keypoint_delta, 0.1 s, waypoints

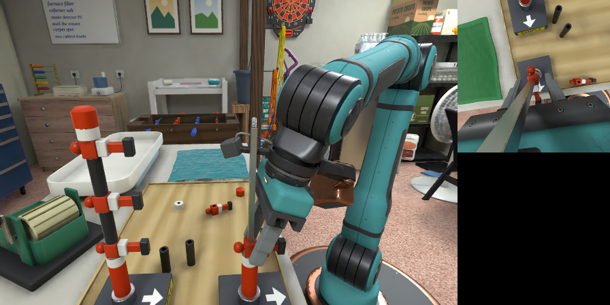R 38 262 300, -33 94 -2, -7 0 100, 45. Camera 417, 0 35 94, 100 1 0

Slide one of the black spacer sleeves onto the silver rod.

R512494508501501500501501500
